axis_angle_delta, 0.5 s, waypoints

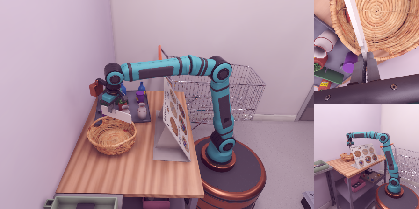R 636 479 1024, 18 0 -98, -1 100 0, 5. Base. Camera 50 1181 1692, 34 -74 -58, -90 -43 3

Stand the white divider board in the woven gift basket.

position: -1.5 5.5 -1.3; rotation: 0.03 0.01 1.00 9.4; gripper: 0.0
base: 0.0 -0.1 0.0
